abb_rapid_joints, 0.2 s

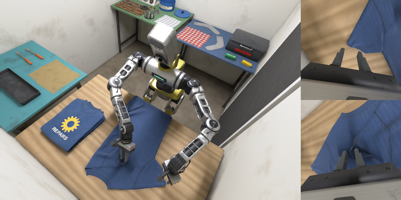R joints 92 -4 -109 57 79 -47 75, 617 94 833, 51 25 -82, -1 -95 -30, 23. L joints 90 48 -86 64 86 -86 -19, 576 365 882, 14 0 -99, -58 -81 -8, 40. Torso joints 314. Base. Camera 822 322 1841, -53 -27 -80, -55 83 8
T_ROB_R: MoveAbsJ [92.5,-3.5,-109.4,56.5,79.2,-47.2,75.3], vmax, fine, tool0;
T_ROB_R: g_MoveTo 23.4;
T_ROB_L: MoveAbsJ [90.4,47.6,-86.4,64.5,86.2,-85.9,-18.8], vmax, fine, tool0;
T_ROB_L: g_MoveTo 39.6;
Set_torso [314.1];
Set_base [0.0,0.0,0.0];

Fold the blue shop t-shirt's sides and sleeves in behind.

T_ROB_R: MoveAbsJ [94.9,-2.9,-107.4,57.7,82.0,-51.6,72.7], vmax, fine, tool0;
Set_base [-0.2,0.0,0.0];
